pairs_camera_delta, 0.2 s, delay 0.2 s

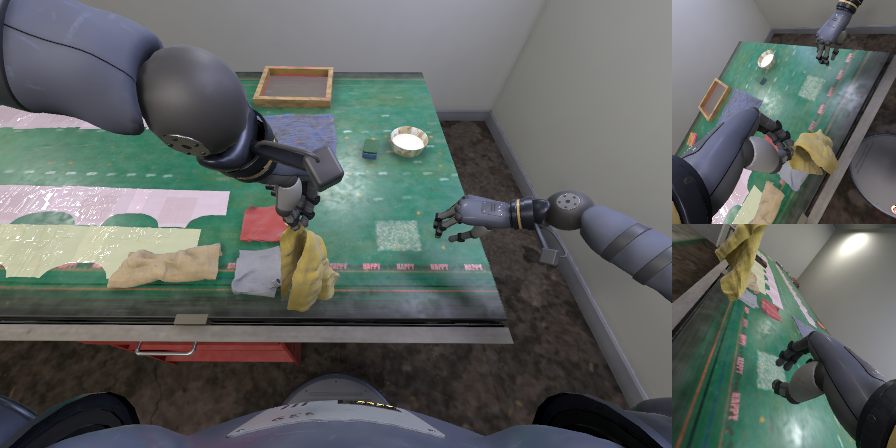R 259 25 639, -32 44 84, -88 -46 -9, 20, tips 15 29 124, 24 64 126, 6 65 125, -10 40 66, -21 40 60. L -58 -5 402, -10 71 70, -48 58 -66, 0, tips 17 -43 122, 24 -55 125, 7 -53 124, -10 -43 56, -22 -42 51. Base. Head 0 55. Camera 1501, 0 -57 -82

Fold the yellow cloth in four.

R: position x=+0 y=+0 z=+0 thumb thumb_x=+0 thumb_y=+0 thumb_z=+0 middle middle_x=+0 middle_y=-1 middle_z=+1 little little_x=+0 little_y=+0 little_z=+0 | L: position x=+6 y=+3 z=+1 rotation rx=+0.0 ry=+4.2 rz=+6.2 thumb thumb_x=+0 thumb_y=-14 thumb_z=-6 index index_x=-2 index_y=+10 index_z=-4 middle middle_x=-1 middle_y=+7 middle_z=-4 ring ring_x=+0 ring_y=+0 ring_z=+0 little little_x=+0 little_y=+0 little_z=+0
